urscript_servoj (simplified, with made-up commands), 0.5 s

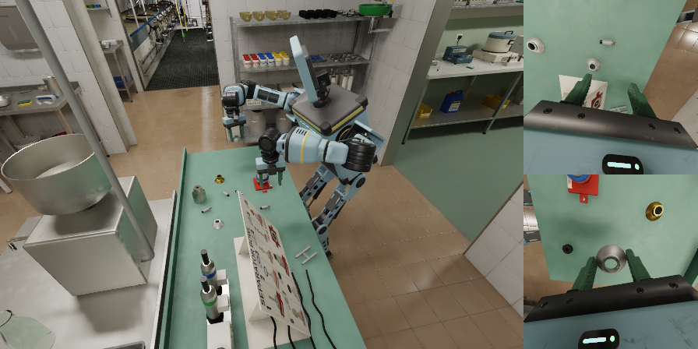R joints 133 40 -89 98 109 -94 146, 500 -170 195, -2 14 -99, 100 7 -1, 53. L joints 151 44 -113 98 -65 89 -56, 502 248 196, -1 0 -100, -96 27 1, 66. Torso joints 408. Base. Camera 849 963 875, -31 -72 -62, -91 41 -2
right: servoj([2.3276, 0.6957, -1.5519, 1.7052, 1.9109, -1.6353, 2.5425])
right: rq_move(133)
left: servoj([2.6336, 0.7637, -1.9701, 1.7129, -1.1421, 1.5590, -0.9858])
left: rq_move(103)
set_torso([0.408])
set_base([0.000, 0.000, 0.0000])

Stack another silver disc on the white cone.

right: servoj([2.3265, 0.6921, -1.5529, 1.6999, 1.9106, -1.6363, 2.5402])
right: rq_move(156)
left: servoj([2.6317, 0.7632, -1.9707, 1.7099, -1.1431, 1.5580, -0.9882])
set_base([-0.010, 0.010, -0.1335])
